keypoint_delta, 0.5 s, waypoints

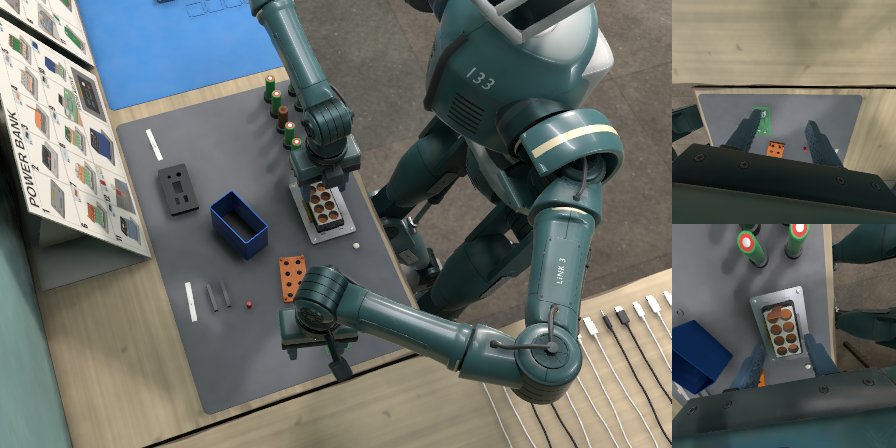R 53 1358 793, 1 100 0, 93 -1 36, 55. L 41 1295 472, 0 100 0, -99 0 -14, 62. Base. Camera 1432, 5 88 47, 100 -6 0

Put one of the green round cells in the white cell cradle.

R499461573499500500499501500 L500500500
